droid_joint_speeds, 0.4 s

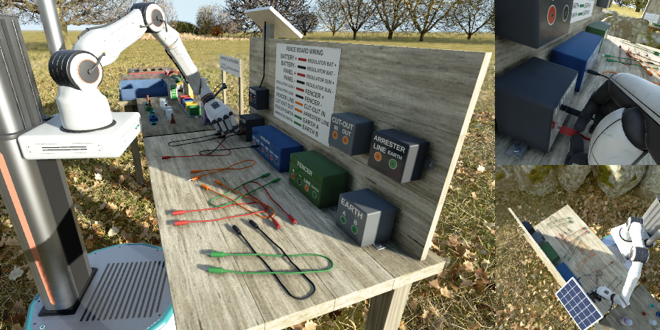R joints -57 58 83 148 -77 12, 562 401 26, 41 4 -91, 31 -94 11, 0, tips 24 52 154, 26 79 156, 9 62 104, -14 57 93, -30 56 84. Torso joints 591. Base. Camera 522 -1000 495, 7 91 -42, 100 -7 0

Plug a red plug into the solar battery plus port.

[0.00, 0.00, 0.00, 0.00, 0.00, 0.00, 1.00, 0.005, 0.030, -0.017, 0.007, -0.031, -0.022, 0.001, 0.000, -0.013, 0.000, 0.000, -0.012, 0.001, 0.003, -0.009, 0.000, 0.000, 0.000, 0.000]
